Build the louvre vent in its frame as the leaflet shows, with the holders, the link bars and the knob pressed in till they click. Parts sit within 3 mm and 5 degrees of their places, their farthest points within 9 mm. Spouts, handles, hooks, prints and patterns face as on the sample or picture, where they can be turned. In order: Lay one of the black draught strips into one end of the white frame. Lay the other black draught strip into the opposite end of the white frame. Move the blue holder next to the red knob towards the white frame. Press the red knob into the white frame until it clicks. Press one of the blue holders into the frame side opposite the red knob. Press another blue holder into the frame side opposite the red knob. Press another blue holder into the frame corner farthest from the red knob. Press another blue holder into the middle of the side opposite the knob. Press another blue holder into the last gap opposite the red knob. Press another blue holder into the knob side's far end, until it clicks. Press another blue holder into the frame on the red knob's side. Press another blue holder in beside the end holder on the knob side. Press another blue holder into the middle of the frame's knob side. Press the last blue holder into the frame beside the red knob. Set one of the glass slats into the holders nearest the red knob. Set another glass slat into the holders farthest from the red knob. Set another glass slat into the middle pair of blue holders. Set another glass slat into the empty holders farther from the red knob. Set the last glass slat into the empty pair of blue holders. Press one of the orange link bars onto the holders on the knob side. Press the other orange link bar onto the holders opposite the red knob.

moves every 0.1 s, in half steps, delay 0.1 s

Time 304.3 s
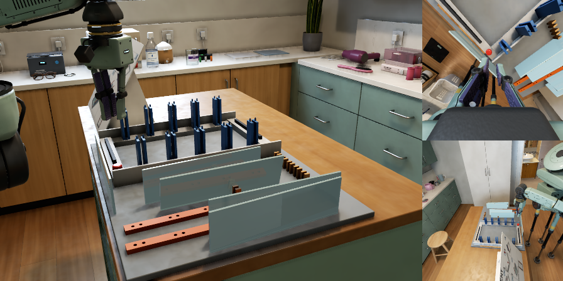C521 R448557439500600500597500475015e361520445

R475504493498442501500e472504481
R475508493500442500500
R477516494500448500500
R479526495500458500500e473502475
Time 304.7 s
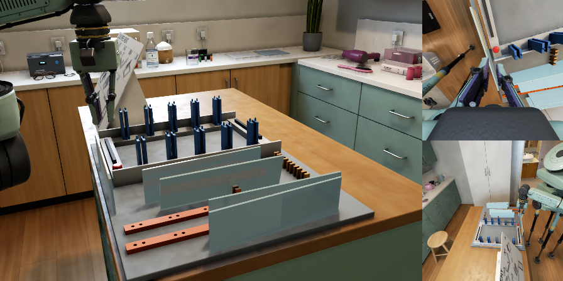C521 R443559438500600500599500513015e357520440

R485540496500468500500e480528499
R490552497500478500500e487536509
R494552499500486500500e490528507
R497538500e494516502
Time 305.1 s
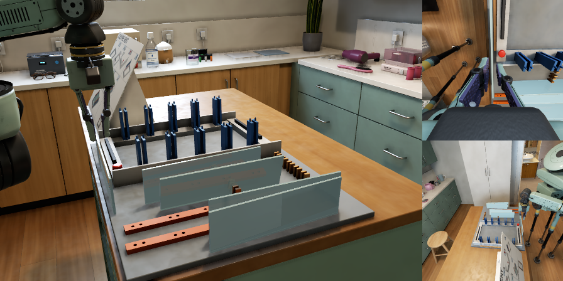C521 R440569437500600500593500536015e352525439

R499522498
R500510500
hold
hold
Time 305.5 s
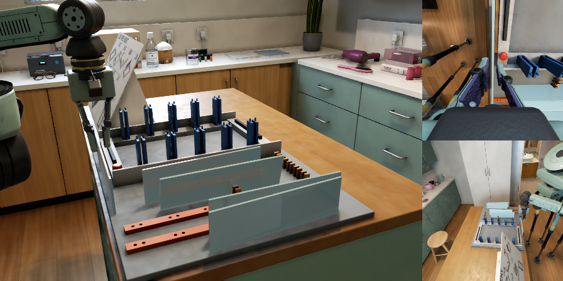C521 R440573437500600500593500536015e351526439

hold
R500514500
R500528500
R500536500
R500538500
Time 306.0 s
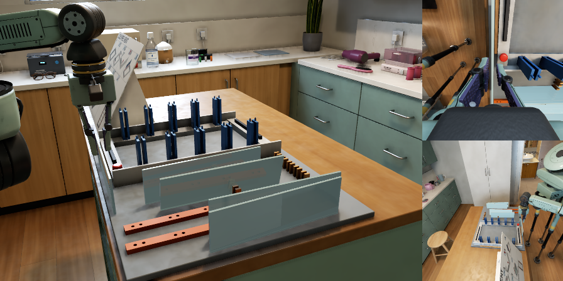C521 R440577437500600500593500536015e351528440

R500532500
R500522500500502500485
R499510498
R500502500500500500500
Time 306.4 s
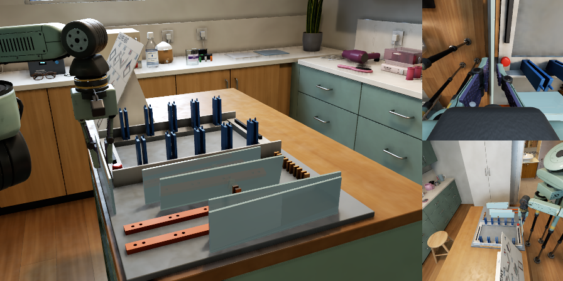C521 R440583437500600500594500535013e350530440

hold
hold
hold
hold
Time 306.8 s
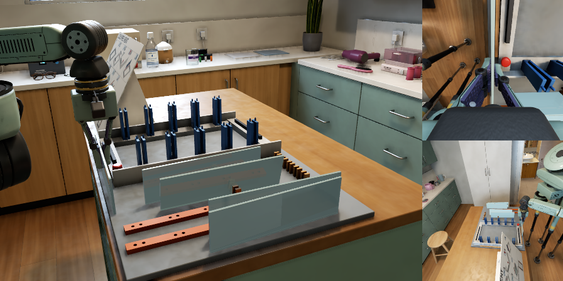C521 R440583437500600500594500535005e351530440

hold
R498496501
R498482501
R500464500
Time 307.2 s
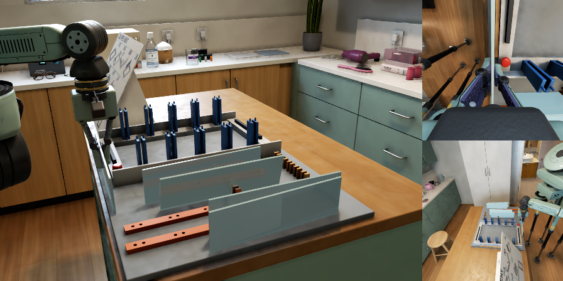C521 R440582437500600500594500535005e350530440

R501440502
R502418506e509464491
R503400515e516456491
R507392527e522454497
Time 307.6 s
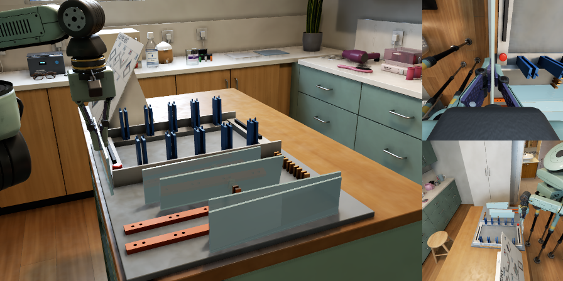C521 R440570438500600500594500535004e351526439

R513400542e533472516
R517420559e538484527
R522452577e540490528
R524478590e539502534
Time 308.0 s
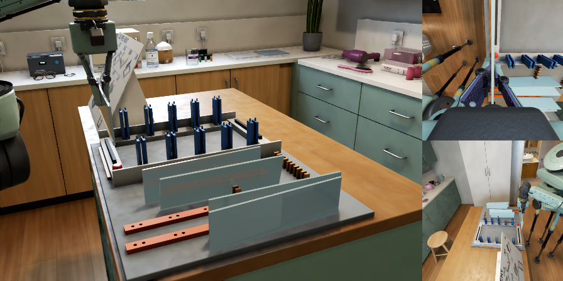C521 R443549447500600499594500535004e358519441

R526498592e535504529
R523514584e529506524
R517526566e519512521
R511536544
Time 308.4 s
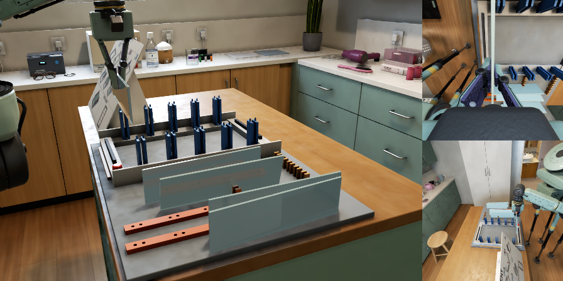C521 R448548468500600499593501535004e367520449

R507536520
R502528506
R500514500
hold
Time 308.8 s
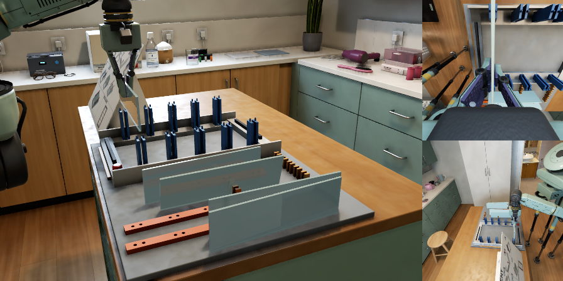C521 R449554472500600500594500535004e367523450

R500500500
hold
R500500500
R500506500
R502512499500498500500
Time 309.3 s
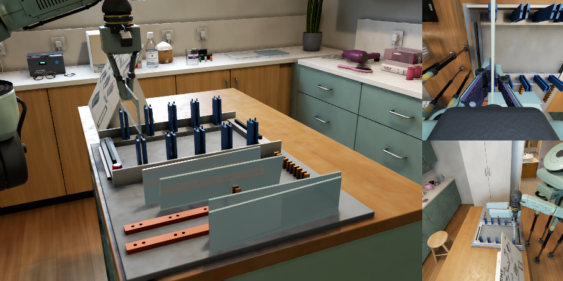C521 R449556472500600500594500535004e367523450

R500514500
R499516498
R499520498
R500524500
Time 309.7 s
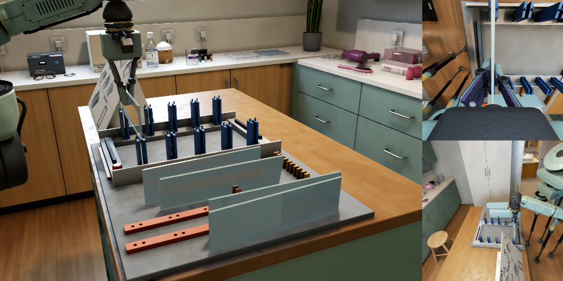C521 R449560471500600500593500536004e366525451

R500530500
R500538500
R500544500
R500544500
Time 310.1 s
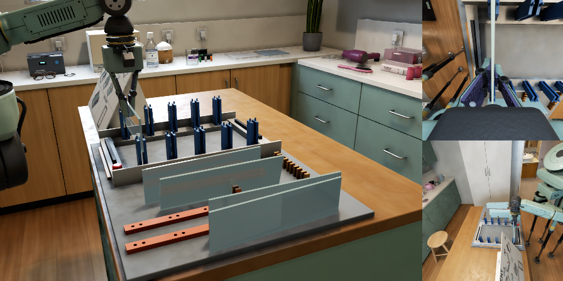C521 R449568471500600500593500536004e364530452

R500544500
R500536500
R502528499
R500520500
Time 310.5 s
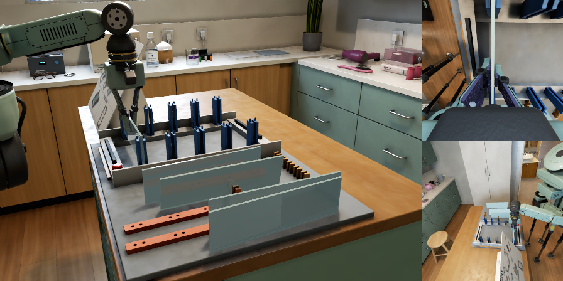C521 R450577471500600500593500536004e363534452

R500512500
R500508500
R500504500
hold
hold
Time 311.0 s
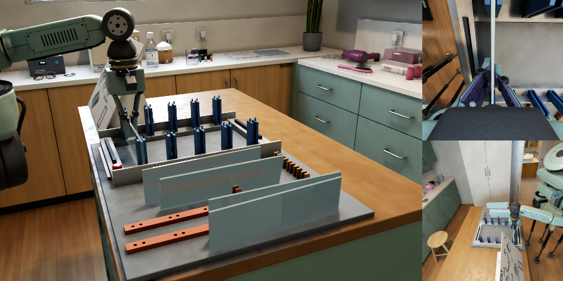C521 R449579471500600500593500536004e363535452

R500502500
R500502500500500500510
R500502500500500500508
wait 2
R500496500
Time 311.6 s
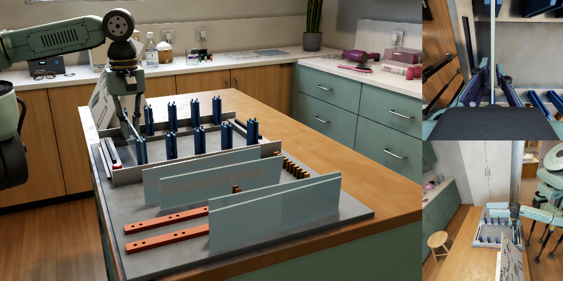C521 R450579471500600500593500536014e363535452

R500478500
R502456499500500500504
R507436493499494498500
R516424484500488497500e516450491
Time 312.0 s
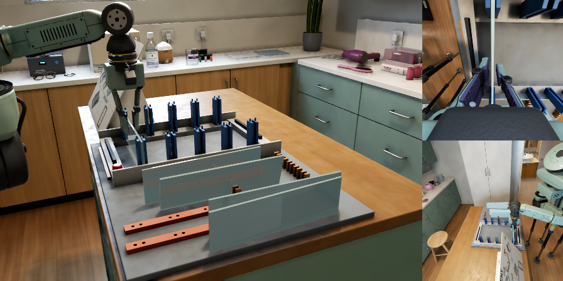C521 R450574471500600500593500536015e364533452

R534434464500474497500
R551450447502460496497
R563472436504450495500e543468509
R570486429504444495500e550476516
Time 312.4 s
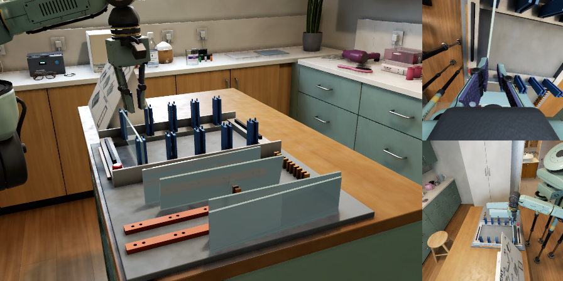C521 R458559462503600502582497557017e371520451

R573496427504442495500e558480520
R572498425505442494500e569482522
R572500425505442494500e583492527
R570500429505442497500e598500531
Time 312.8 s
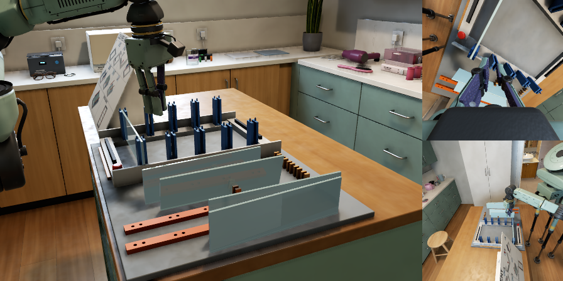C521 R474558446505600508550491586015e387516456

R570500429505442497500e604490520
R570500429506444498500e612486509
R570502426508444497500e621492505
R573508427508442497500e627494496
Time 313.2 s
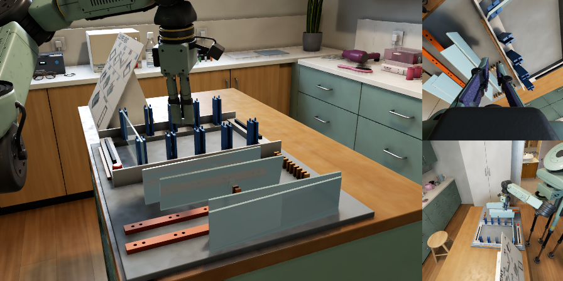C521 R490558430501599514509486599015e412513459

R564520435507446500500e616496487
R555530442506452501500e605514490
R542546456503464500500e579522494
R526558472502478499500e547518497
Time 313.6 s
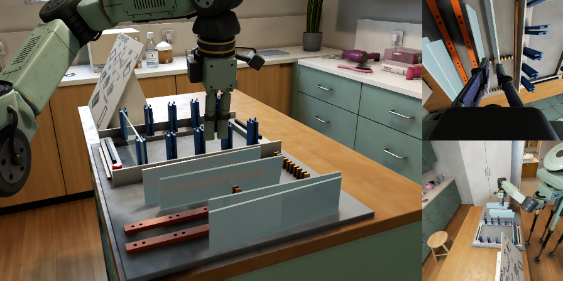C521 R503563416494598519472480594015e435515457

R511550488
R502534496
R500518500499500498500
hold
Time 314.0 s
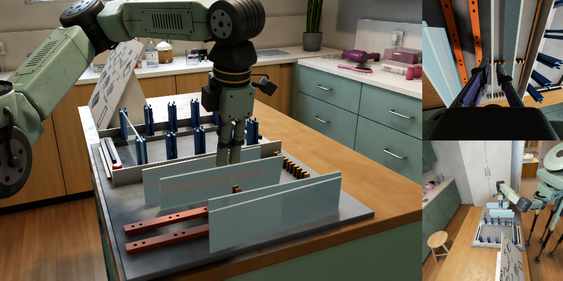C521 R506573414494598519466480592015e438517457

hold
hold
R498510504
R496522505
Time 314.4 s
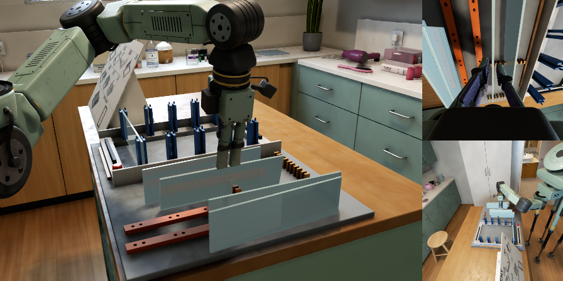C521 R505574414494598519466480592015e438518457

R497534507
R497538507
R497534507
R499526506500500500485
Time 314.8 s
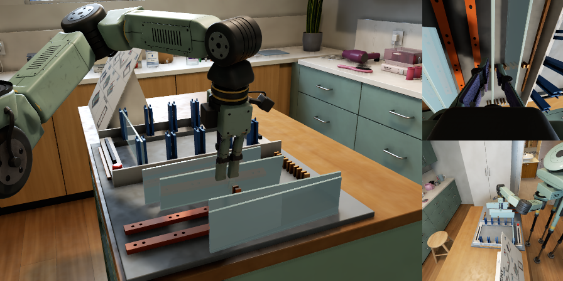C521 R505581415494598519466480592015e437521459

R500514503
hold
hold
hold
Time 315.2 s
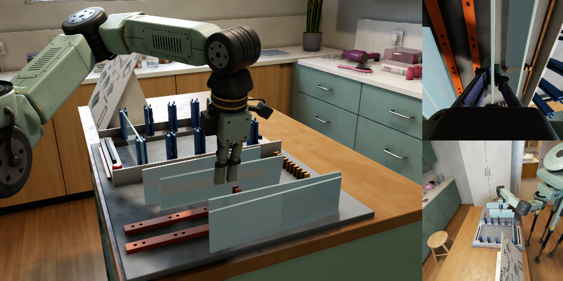C521 R505583416494598519466480592005e437522460

hold
hold
hold
R500496500
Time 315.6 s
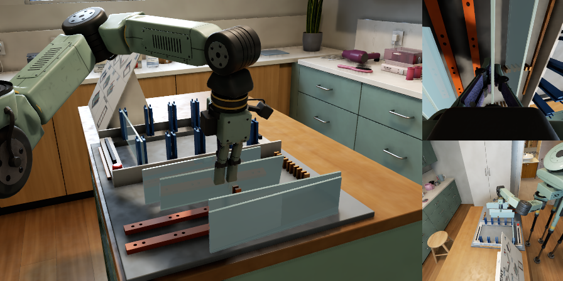C521 R505583416494598519466480592005e437522460

R500482500
R500466500
R498454501
R501440504500502500500
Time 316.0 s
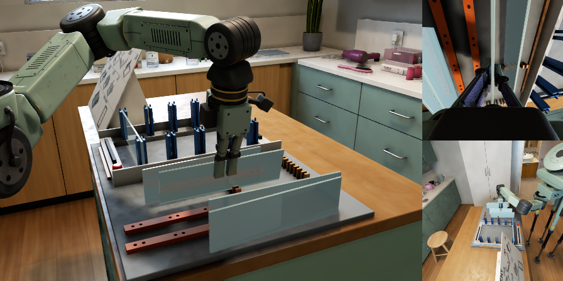C521 R505577416494598519466480592004e436519459

R501418512500506500500
R502400520500510500500
R506394540497522500500e483486497
R510400559496534501500
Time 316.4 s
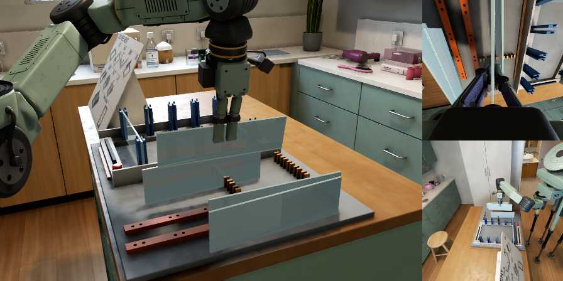C521 R505557421496598518475482595004e433514457

R509428579494546499500
R510460591494552499500
R512482597494556499500e474524518
R513496598496556501500e472514512
